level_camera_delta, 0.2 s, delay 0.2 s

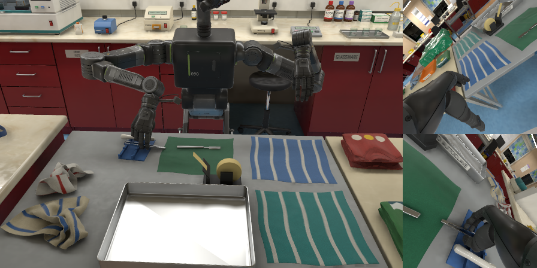R -214 697 1107, -13 99 3, -18 0 -98, 14, tips 15 30 124, 24 58 125, 6 60 126, -10 40 66, -22 39 60. L 391 567 1302, 0 100 0, 5 0 100, 96, tips 15 12 123, 21 -106 124, 4 -106 125, -13 -107 122, -28 -104 102. Base. Camera 1520, 0 51 86, 100 0 0

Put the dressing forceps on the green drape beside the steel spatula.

R500493500499500500486t501507499i499496499m500496499r500500500l500500500 L500500500500500500500 B500500500
